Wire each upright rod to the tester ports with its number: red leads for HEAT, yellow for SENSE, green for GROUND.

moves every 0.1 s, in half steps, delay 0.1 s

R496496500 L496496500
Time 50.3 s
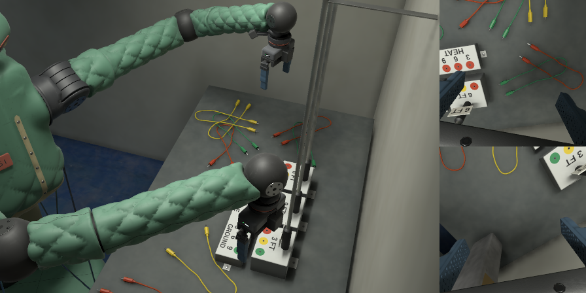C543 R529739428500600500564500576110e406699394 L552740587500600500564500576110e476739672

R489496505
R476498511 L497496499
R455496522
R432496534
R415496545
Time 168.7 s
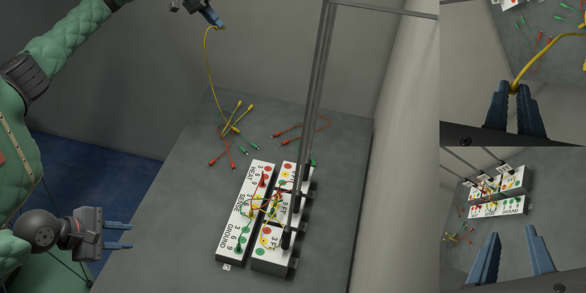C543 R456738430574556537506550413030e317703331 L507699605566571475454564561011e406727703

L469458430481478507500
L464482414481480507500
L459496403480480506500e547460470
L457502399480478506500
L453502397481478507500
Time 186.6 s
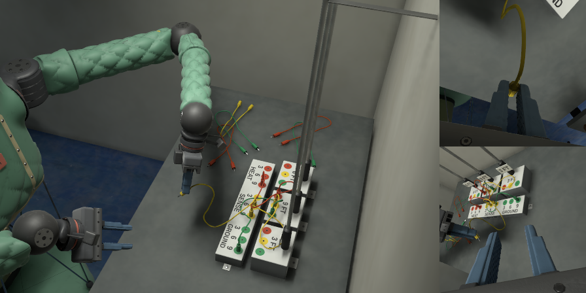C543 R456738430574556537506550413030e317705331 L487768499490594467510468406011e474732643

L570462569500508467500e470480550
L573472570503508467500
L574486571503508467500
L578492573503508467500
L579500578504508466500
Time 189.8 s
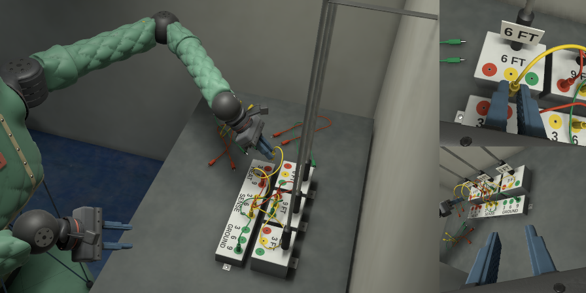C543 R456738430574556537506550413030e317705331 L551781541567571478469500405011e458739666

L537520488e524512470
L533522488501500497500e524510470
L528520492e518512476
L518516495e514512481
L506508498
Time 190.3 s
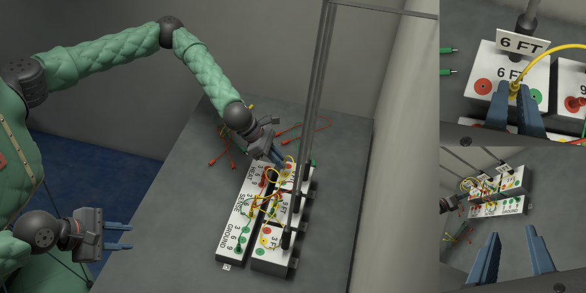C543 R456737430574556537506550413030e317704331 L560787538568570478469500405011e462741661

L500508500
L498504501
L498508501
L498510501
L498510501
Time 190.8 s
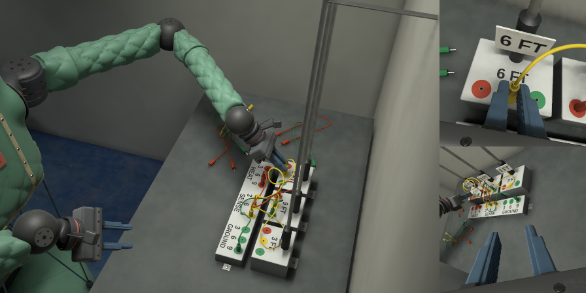C543 R456738430574556537506550413030e317705331 L560790538568570478469500405011e462743661

L498512501
L500514500501500502500
L500518500500500504500
L500520500502500506500
L500524500502500506500
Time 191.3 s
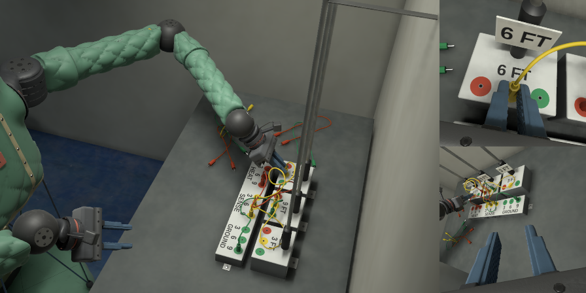C543 R456738430574556537506550413030e317704331 L560793538568570478469500405011e462744660

L500530500502500506500
hold
hold
L500518500502500506500
L500506500501500502500
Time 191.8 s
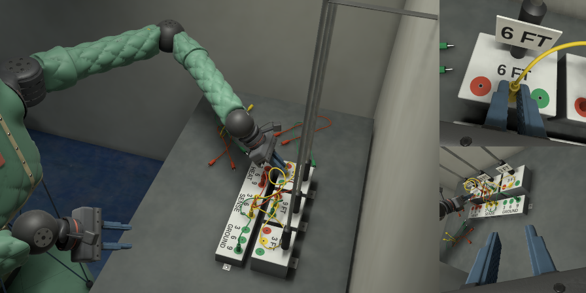C543 R456738430574556537506550413030e317704331 L560793538568570478469500405011e462744660

L498500501
L498494501500502500500
hold
L498496501499500498500
hold
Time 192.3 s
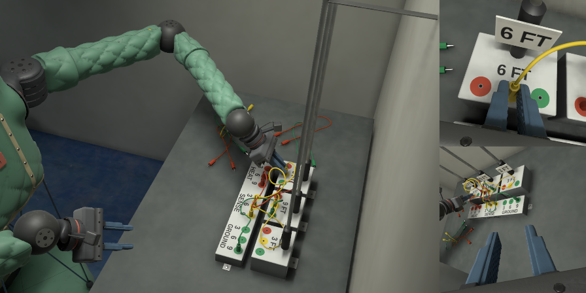C543 R456738430574556537506550413030e317705331 L560793538568570478468500405011e462744660

hold
hold
L500496500500500500511
hold
hold
hold
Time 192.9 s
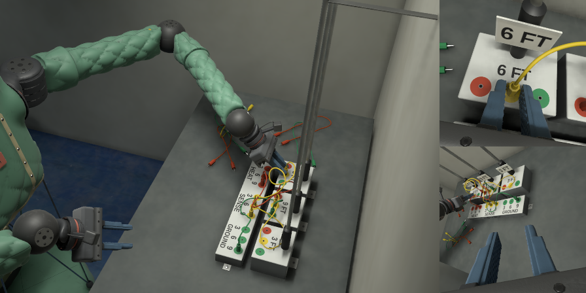C543 R456738430574556537506550413030e317704331 L561792538568570478468500405022e462744660

L494494502
L489490502
L483482506e498492504
L475472509e495484508
L464462511498498501500
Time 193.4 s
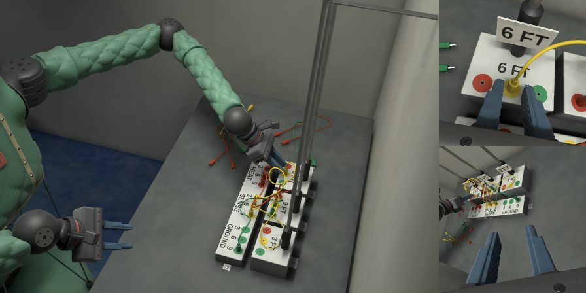C543 R456738430574556537506550413030e317705331 L557789539568570478468500405022e460742663

L456452514495494503500
L455444515489492505500
L453444516484488508500
L456442516481482512508
L456436514478478514500
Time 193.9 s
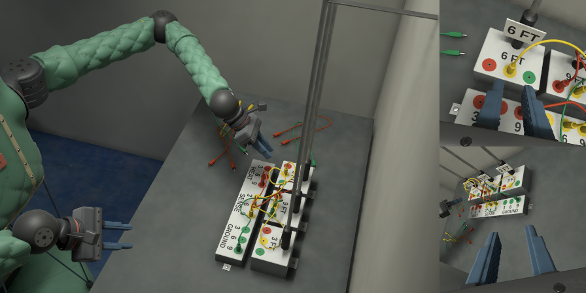C543 R456738430574556537506550413030e316705331 L545775543566571476479488403028e454739670

L459436514474478515500e485482514
L461438518474476515500
L463444524475476516500
L462456534476474518500
L460462542475474516500
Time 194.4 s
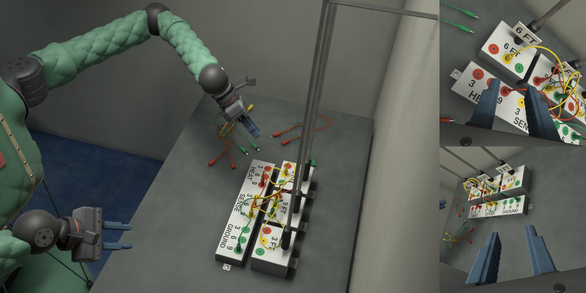C543 R456738430574556537506550413030e317705331 L535760549561575473505463407030e448735677

L461470551475474516500
L461478558476476518500
L461482561478476517500
L462482563478474517500
L462482563479474518500
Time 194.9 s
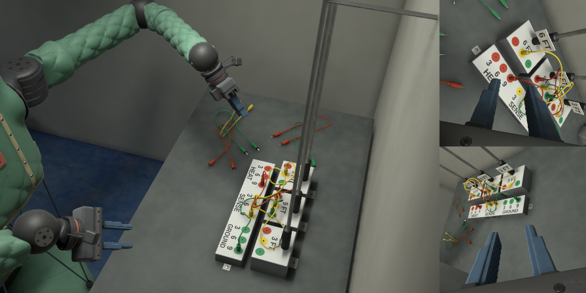C543 R456738430574556537506550413030e317705331 L525754565556577470533446422030e433735689

L460482564479474518500
L462482563479474518500
L460482564479474518500
L461482561480474517500
L467486557480472517500
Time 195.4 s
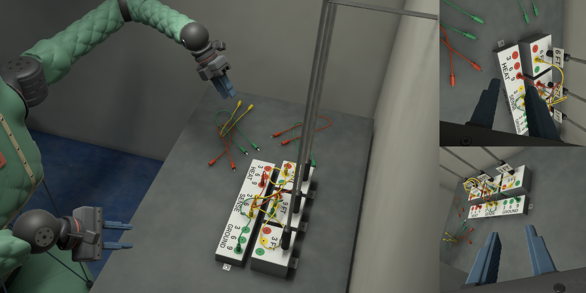C543 R456738430574556537506550413030e317704331 L514750582550580467560441446030e415734699

L477496550481472519500
L491508541481472519500
L507520529481474519500
L524532518481472519500
L538542507481472519500
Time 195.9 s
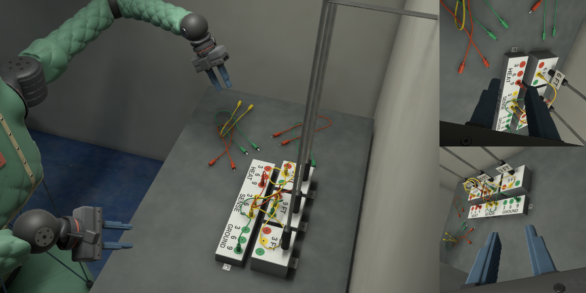C543 R456738430574556537506550413030e317704331 L514754592544583465581446476030e407735703

L543550501484472520500
L547552499484472520500
L547552499484472520500
Re507500500 L547552499484472520500e540504481
L544552498484470520500
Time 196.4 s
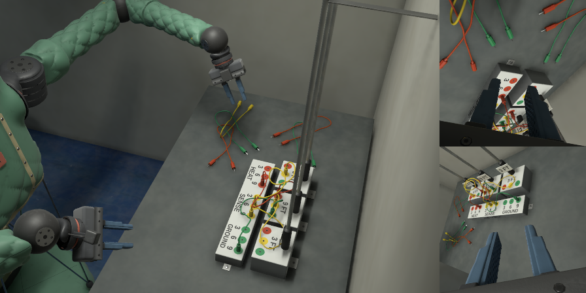C543 R456738430574556537506550413030e317705331 L527770593537585462592463507030e415737699

L542550499486470519500
L535556499486470519500
L523556499486472519500
L513552499487472520500
L506554498487472520500
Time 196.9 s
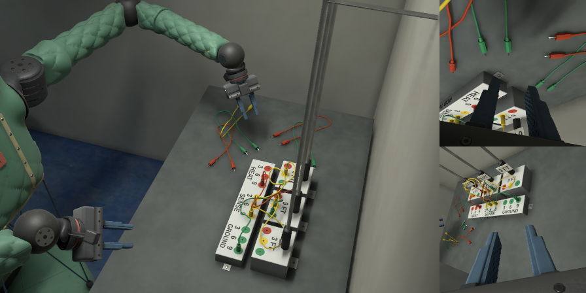C543 R456738430574556537506550413030e317705331 L536785592531586460592483537030e422739696

L502550499487474518500
L497544499491478515500
L497532499494484513500
L499520498495488508500
L499506498498494504500
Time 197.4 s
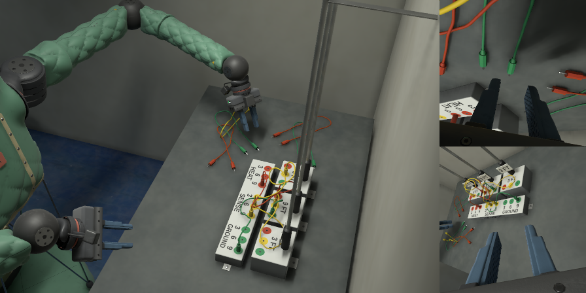C543 R456738430574556537506550413030e317705331 L537797592527587459584499554030e424741695

L497500499
hold
L497496499
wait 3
L496494498
hold
hold
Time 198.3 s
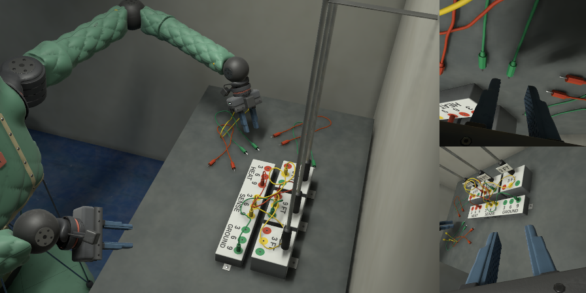C543 R456738430574556537506550413030e317705331 L537797592527587459584500554030e424741695

hold
L500502496496500498500
L502510492491500494500
L506520487486500490500
L508528483481500489500
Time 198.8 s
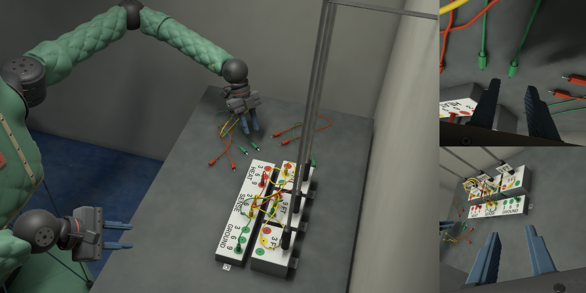C543 R456738430574556537506550413030e317705331 L537800591530583454584500554030e422742695

L507534481480500487500
L507536481480500487500
L505530485484500489500
L503520493490500492500
L501512497
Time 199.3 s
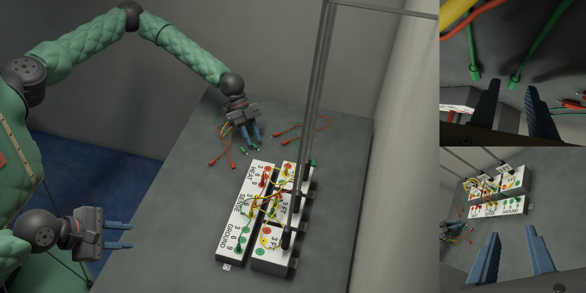C543 R456738430574556537506550413030e317705331 L540809587538571441584500554030e421745696

L498506497
hold
L497498499
L497496499500500500469
L497496499
hold
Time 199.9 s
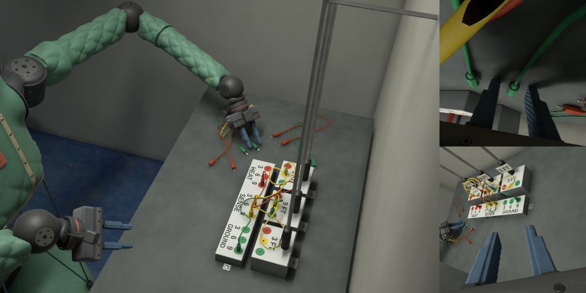C543 R456738430574556537506550413030e317705331 L540810587538571441584500554027e421745696

hold
hold
hold
L499486498
L497474499499500498500
L496458500502502496500
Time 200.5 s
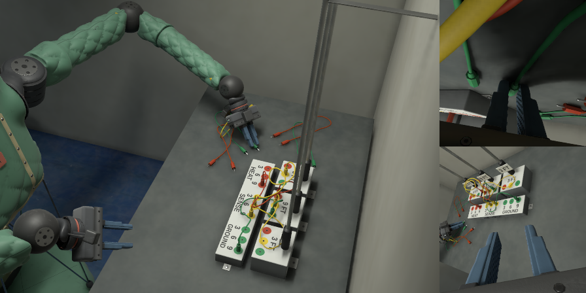C543 R456738430574556537506550413030e317705331 L540809587538571441584500554011e421745696

L495440503505506492500
L486428511508510490500
L475428523509512487500
L459428536511514484500
L446432549514514484500
